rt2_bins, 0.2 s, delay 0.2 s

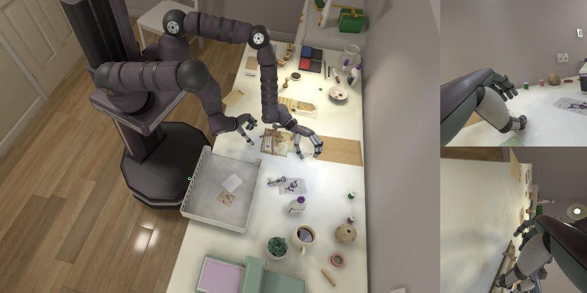R 513 124 35, 68 24 -69, -33 95 0, 65, tips 15 -13 139, 15 97 141, 7 35 80, -9 32 70, -22 31 63. L 784 145 31, 60 -53 -60, -76 -15 -63, 48, tips 16 -12 139, 21 -75 141, 4 -75 141, -12 -75 136, -28 -77 121. Camera 786 -650 1131, -28 48 -83, 86 52 0

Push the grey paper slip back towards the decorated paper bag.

0 139 132 127 128 128 128 111 128 128 128 128 128 128 128 128 128 128 128 128 128 128 128 127 130 128 128 128 102 136 128 129 129 128 128 128 128 128 128 128 128 128 128 128 128
